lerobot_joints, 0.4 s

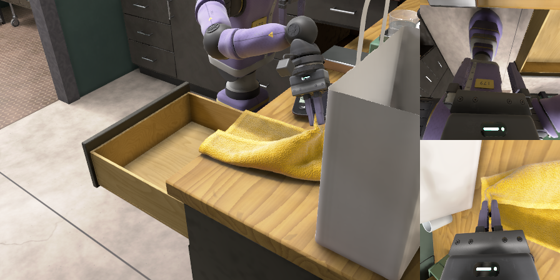R joints 91 46 -61 63 45 -81 -100, 546 -361 983, 52 -37 -77, -83 -42 -36, 4. L joints 115 10 -71 116 116 -101 112, 226 -28 1019, 0 0 -100, 0 -100 0, 68. Torso joints 284. Camera 975 -1021 1478, -62 54 -57, 69 72 -7
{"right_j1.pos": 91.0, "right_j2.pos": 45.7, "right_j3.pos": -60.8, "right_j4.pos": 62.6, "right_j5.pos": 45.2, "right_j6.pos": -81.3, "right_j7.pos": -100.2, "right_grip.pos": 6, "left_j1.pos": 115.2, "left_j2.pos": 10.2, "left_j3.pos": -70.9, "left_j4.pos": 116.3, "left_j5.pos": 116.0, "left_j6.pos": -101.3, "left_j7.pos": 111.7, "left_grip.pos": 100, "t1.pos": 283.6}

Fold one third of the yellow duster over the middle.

{"right_j1.pos": 83.8, "right_j2.pos": 44.4, "right_j3.pos": -58.9, "right_j4.pos": 53.2, "right_j5.pos": 41.9, "right_j6.pos": -67.5, "right_j7.pos": -90.8, "right_grip.pos": 0, "left_j1.pos": 115.2, "left_j2.pos": 10.4, "left_j3.pos": -70.8, "left_j4.pos": 116.5, "left_j5.pos": 116.0, "left_j6.pos": -101.3, "left_j7.pos": 111.6, "left_grip.pos": 100, "t1.pos": 283.6}
